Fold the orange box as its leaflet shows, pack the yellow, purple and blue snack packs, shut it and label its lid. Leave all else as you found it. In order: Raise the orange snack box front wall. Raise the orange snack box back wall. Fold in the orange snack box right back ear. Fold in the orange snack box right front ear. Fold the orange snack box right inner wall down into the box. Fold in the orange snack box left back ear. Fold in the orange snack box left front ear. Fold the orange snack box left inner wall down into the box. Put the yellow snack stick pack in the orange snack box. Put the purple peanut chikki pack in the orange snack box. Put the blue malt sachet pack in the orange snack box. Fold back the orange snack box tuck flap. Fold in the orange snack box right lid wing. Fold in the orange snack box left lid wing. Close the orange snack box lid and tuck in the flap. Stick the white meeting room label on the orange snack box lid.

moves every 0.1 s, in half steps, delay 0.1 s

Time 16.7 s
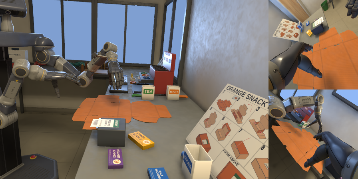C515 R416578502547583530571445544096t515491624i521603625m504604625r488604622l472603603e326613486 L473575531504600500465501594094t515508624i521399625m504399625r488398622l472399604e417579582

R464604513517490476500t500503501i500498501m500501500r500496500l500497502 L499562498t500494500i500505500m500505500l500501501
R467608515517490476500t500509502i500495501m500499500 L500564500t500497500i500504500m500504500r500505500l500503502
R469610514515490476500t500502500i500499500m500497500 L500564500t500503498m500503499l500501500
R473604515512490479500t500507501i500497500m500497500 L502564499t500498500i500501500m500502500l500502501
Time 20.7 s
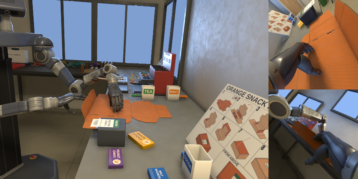C515 R425603526560567544551426544088t515495624i521598626m504598625r488599621l473596606e311614487 L474605531504600502465500594082t515502624i521405625m503404625r488405622l472404606e406592584

R558490503490506520500 Lt501497501i500501501m501501501
R551500503492506519500l499501500
R539504502492506515500r498507500 Lt500498500i500501500
R528510502494504513500 Lt500493501i500504500m500502500
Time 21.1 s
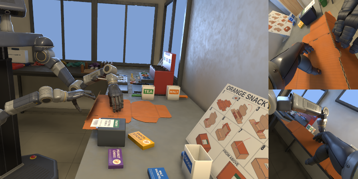C515 R437600526551579535564438546088t515495624i521598626m504598625r489598621l472598606e330612486 L474605531505600501465501594082t515502625i521405626m504404625r488405622l472404606e406592584

R523512501495502510500 Lt500485501i500508500m500505500
R519510500496502508500r497507499 Lt500478501i500511501m500507500
R511508501 Lt501482501i500508501m500505500
Lt501486500i500504500m500501500
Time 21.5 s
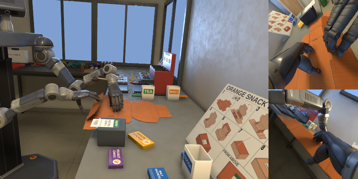C515 R441601526547582532568443547088t515495624i521598626m504598625r487603621l472599605e334611486 L474605531504600501465501594077t515500625i521409626m504408625r488405622l472404606e406592584

Rr501497500 Lt501492500i500499500m500498500
Rr502495501 L497520499498502501500t500497500i500498500m500497500
Rm499502500 L498520501t500499500i500497500
Rr501497501 Lt500501500i500496500m500498500
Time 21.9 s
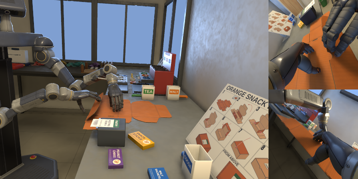C515 R441601526547582532568443547087t515495624i521598626m505597625r487602621l472599605e335611486 L474605531504600501465501594070t515496625i521412626m504408625r488405622l472404606e406592584

Rm499503500r500497500 Lt500502500i501495500
Lt500503500
R492504501500500500500 Li500497499m500499500
R477498499504498492500m498503500 Lt500503500
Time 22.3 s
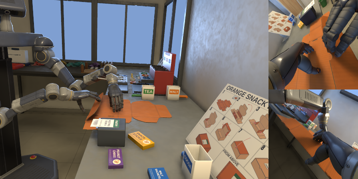C515 R441601526547582532568443547088t515495624i521598626m505598625r488600621l472599605e334611486 L474605531504600501466501594074t515497625i521409626m504407625r488405622l472404606e406592584

R463494497506496487500r500497501
R457498497508494485500r500496501 Lt500504499i500498500m500499500
R455504498508494487500m501499500r500494501 Lt500505499i500499500
R455512498507494489500 Lm500498500
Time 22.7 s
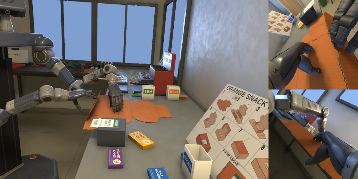C515 R435599526554576536561435546089t515495624i521598626m503600625r487602621l472599605e326613486 L474605531504600501466500594077t515498625i521406625m504406625r488405622l472404606e406592584

R456512493505496494500r500492502 Lt500506499
R457504484501496504500m500499500r500490502
R463492476499498511500r500489502 L497510509t500507499
R471482474497500516500r500490502 L499496515t500508500
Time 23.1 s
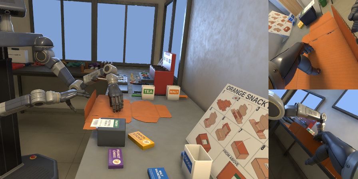C515 R425598523556572541556431545088t515495624i521598626m504599625r488601621l472599605e315614486 L474605531504600501466501594078t515498624i521405625m504405625r488405622l472404606e406592584

R483464478492500521500r500493501 L500472527497498503500t500506500m500500501
R498440482486502528500r499499500 L505440541495496506500t500499501
R512428484481506531500r499504499 L508428552492488513500t500496500m500501500
R524430488481508533500r500506499 L512438563484478528500
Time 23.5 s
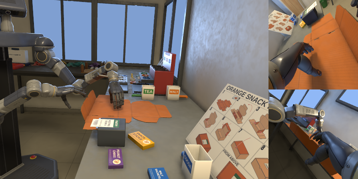C515 R423589518543583534567445549088t515495624i521598626m504599625r487593622l472599605e332612485 L475597538501600498463502593085t515505624i521405625m504404626r488405622l472404606e410588587

R537442499481508533500e641442501 L514450571478468543500t500497500
R556456511481508533500 L518456576472462551500
R575470524483508531500 L517460579471458553500
R590482532484510528500 L517464581471456555500
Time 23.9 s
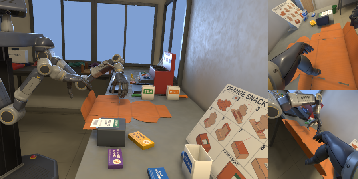C515 R430579518525595521580468551088t515495624i521598626m504599625r488598622l472599605e355602485 L477587551475595481444502583081t515501624i521405625m504405625r488405622l472404606e414582590

R594494537486510528500 L515472579471456555500
R591502536485508526500 L513482580469458554500
R574518529489506518500 L512494578469458554500
R550538518493504511500 L512506578471458555500
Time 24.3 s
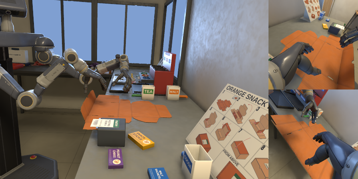C515 R452578525502600507588495547088t515495624i521598626m504599625r488599622l472599605e376579491 L481580570450566445420487558081t515501624i521405625m504405625r488405622l472404606e418574600

R528558508497502505500 L510518577471458555500
R514568504 L507530575471456553500
R506574500 L505536576471456553500
R506574500 L505538576471458555500
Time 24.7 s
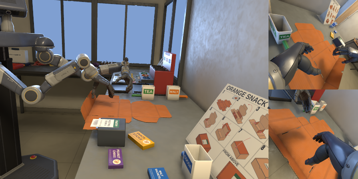C515 R458589527497600505589500545088t515495624i521598626m504599625r488599622l472599605e376580491 L483583584450533420414465539081t515501624i521405625m504405625r488405622l472404606e416573606

R504558499 L504528558478468543500
R499526498 L500512525492484519500
hold
hold
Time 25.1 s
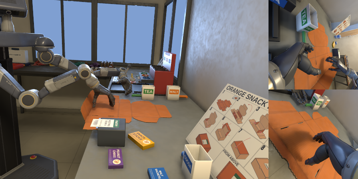C515 R459600527498600505589500546088t515495624i521598626m504599625r488599622l472599605e372585491 L485588595465506407421445526081t515501624i521405625m504405625r488405622l472404606e414572613

hold
R498500501
hold
hold
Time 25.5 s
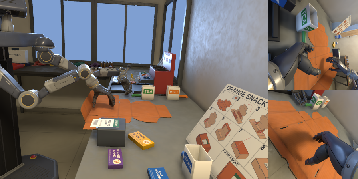C515 R459600527498600505589499545088t515495624i521598626m504599625r488599622l472599605e372585491 L485588595465507407421445526081t515501624i521405625m504405625r488405622l472404606e414572613

R497498499 L495496497
hold
hold
hold
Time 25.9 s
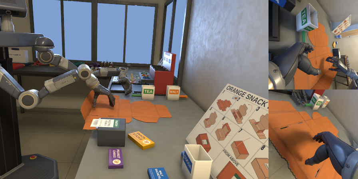C515 R459600527498600505589499546088t515495624i521598626m504599625r488599622l472599605e372585491 L485588595465507407421445526081t515501624i521405625m504405625r488405622l472404606e414573612

R497514499
R497530499499500498500
R495530497499500492500 L495498497
R493518498500500481500
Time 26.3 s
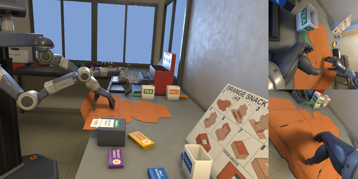C515 R459605527500600505589497546088t515495624i521598626m504599625r488599622l472599605e370588491 L485588595465507407420445526081t515501624i521405625m504405625r488405622l472404606e414573612

R491506497501500470500
R489506497501500462500
R487506498502500460500
R487506498502498460500
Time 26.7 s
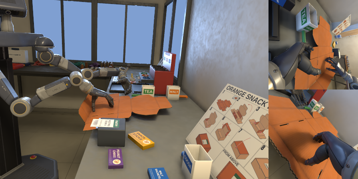C515 R458604527523597505586477545090t515494624i521598626m504598625r488599622l472599605e362595489 L485588595465507407420445526081t515501624i521405625m504405625r488405622l472404606e414573612

R489508497502498461500 L497500499
R491508497502500468500t499502501m501500501 L498500492
R495510497502500480500m501501501 L498500467494500500500
Rt499503501 L501502437487500500500
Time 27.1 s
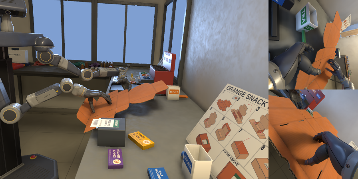C515 R457603527546588507578456545089t516494624i521598626m504598625r488599622l472599605e350605488 L485588594465507407420446526081t515501624i521405625m504405625r488405622l472404606e414573612

R501510497 L502504422487500500500
L503504417487500500500e488540456
L502502422485500499500
Rt498503501m500501500 L499498431487500498500
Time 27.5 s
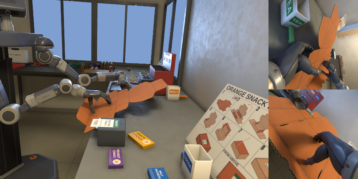C515 R457603527547588507577455545089t516494624i521598626m504598626r488599622l472599605e349605488 L485589577465497407420449532081t515501624i521405625m504405625r488405622l472404606e412582602

R504512499499500509500 L494490456492500496500
R506512498498500521500t498504500 L491486480498500492500
R510514499500498532500t499504501i500498501m500499500 L494494495500500485500
R512516498499498538500t500511501i500494501m500497500 L499502498499502477500
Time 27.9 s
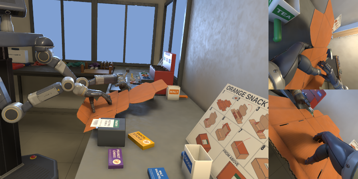C515 R457604527538592506581463545089t515495625i521598626m504599625r488599622l472599605e352603488 L484587569464494407418454534082t515501624i520403625m504405625r488405622l472404606e409587596

R510518499498500539500t500518502i500491501m500495500 L499504498500502475500
R506520498497500537500m500496501 L496504499502502472500i502506501
R501524497497500537500t500507500i500498500 L494506500501504470500i503507502
R501526497497500537500t500497499i500501500m500499502 L492506501501506470500i503508502
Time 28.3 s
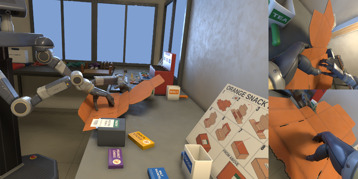C515 R459604527516599506587483546069t515510627i521592626m504597624r488599622l472599605e363595489 L484590569462502407412469535083t515501624i518401624m504405625r488405622l472404606e409588596

R499526498498500532500t500493499i500503500m500499502 L492508501503508470500i504508502
R497524497498500526500t500491499m500500501 L489512497507510468500i504509502
R494522495498500520500t500492499i500503499m500501501 L486510496507510468500i504508501
Rt500492499i500502499 L484510495505510469500i505506501
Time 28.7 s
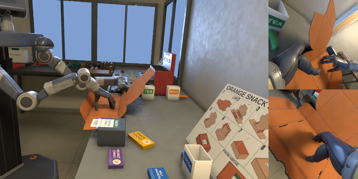C515 R460605527500600506589498546075t515505626i521595626m505596624r488599622l472599605e370587491 L482593570459514410409488540080t515501624i519406626m504405625r488405622l472404606e409588597

R492518496i500502499 L479506494506510473500
Rt501495500i500502500 L475502493508510479500
Rt501496500m499504501 L472504490507508483500i502502500
L472512486508506485500
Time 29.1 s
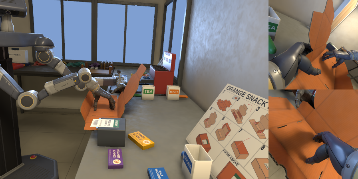C515 R460605527498600505589499546082t514498625i521597626m505593624r488599622l472599605e371586491 L479594569458526413411503545080t515501624i523408626m504405625r488405622l472404606e408589596

L476518485508502487500i501502500
L481520485511496488500i500504501
Rt501499500 L482516485513480488500
L481510481513464488500i499506501
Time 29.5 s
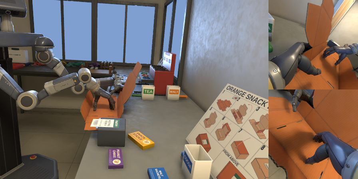C515 R460605527498600506589499546083t514497625i521598626m505593624r488599622l472599605e371586491 L475598567464537414410510542082t515501624i523403625m504405625r488405622l472404606e403594594

L481508479513458488500i499507501
L483506478515456487500i499507501
L485506480515456489500i499506501
L486506477513458489500
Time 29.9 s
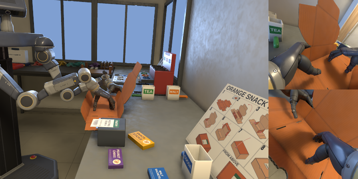C515 R459605527498600505589499546084t514497625i521598626m505593624r488599622l472599605e371586491 L474599564501549413402518509080t515501624i521407626m504405625r488405622l472404606e382609584

L488508476513458489500
L491510478512462492500i500502500
L495512483510478491500i500501500
L498516488506494487500i501500500
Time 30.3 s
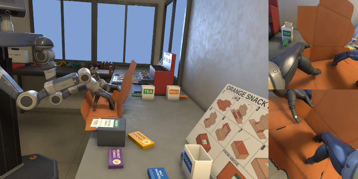C515 R459605527498600505589499546084t514496625i521598626m504593624r488599622l472599605e371586491 L473600562527556421405527486079t515501624i520408626m504405625r488405622l472404606e367613582

L499520492505502488500
L500520494505504490500i501499500
L500518494
Li500499500
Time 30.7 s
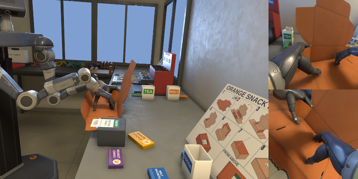C515 R459605527498600505589499546084t514496625i521598626m504593624r488599622l472599605e371586491 L474601562531556423407535488080t515501624i521407626m504405625r488405622l472404606e366613582

hold
hold
L495512491500500494500i500499500
L493510490501500485500
L491508490500502481500
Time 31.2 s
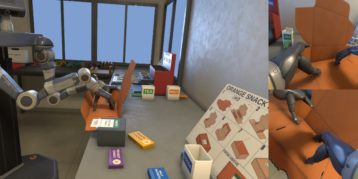C515 R459605527498600505589499546084t514496625i521598626m504593624r488599622l472599605e371586491 L474601562533556424409539488080t516501624i521405626m504405625r488405622l472404606e363614582

L493506492500502481500t498501500i501500500
L495506491500500487500t496503500
Li502499500
Lt493505499i503498499
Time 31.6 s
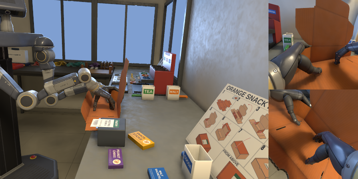C515 R459605527498600505589499546084t514496625i521598626m504592624r488599622l472599605e371586491 L473601562538552424413547489077t520498625i520407626m504405625r488405622l472404606e361614582

Lt492506499
R495514497 Lt491507498i503497499
R493504483499492503500 L499504492t490508498
R491496465500486500500 Lt489508498i503495499
R490494449500490500500 Lt488509498i503495499
